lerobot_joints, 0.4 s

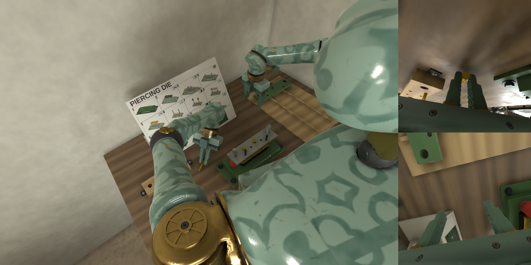R joints 88 22 -103 66 -115 88 -86, 564 -160 115, 0 0 -100, -97 -26 0, 68. L joints 73 5 -107 55 127 -120 48, 425 135 12, -39 41 -82, -73 -68 0, 12. Torso joints 389. Base. Camera -12 215 779, 60 -12 -79, -33 -94 -12
{"right_j1.pos": 88.4, "right_j2.pos": 22.3, "right_j3.pos": -102.9, "right_j4.pos": 66.5, "right_j5.pos": -115.0, "right_j6.pos": 87.6, "right_j7.pos": -85.9, "right_grip.pos": 62, "left_j1.pos": 72.9, "left_j2.pos": 5.2, "left_j3.pos": -106.5, "left_j4.pos": 55.3, "left_j5.pos": 127.0, "left_j6.pos": -120.1, "left_j7.pos": 48.2, "left_grip.pos": 11, "t1.pos": 389.3, "forward.pos": 0.0, "left.pos": 0.0, "turn_left.pos": 0.0}

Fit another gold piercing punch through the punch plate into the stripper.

{"right_j1.pos": 88.4, "right_j2.pos": 22.3, "right_j3.pos": -102.9, "right_j4.pos": 66.6, "right_j5.pos": -115.0, "right_j6.pos": 87.6, "right_j7.pos": -85.8, "right_grip.pos": 62, "left_j1.pos": 78.5, "left_j2.pos": 29.0, "left_j3.pos": -99.6, "left_j4.pos": 91.8, "left_j5.pos": 112.5, "left_j6.pos": -105.3, "left_j7.pos": 51.3, "left_grip.pos": 0, "t1.pos": 389.4, "forward.pos": 0.0, "left.pos": 0.0, "turn_left.pos": 0.0}
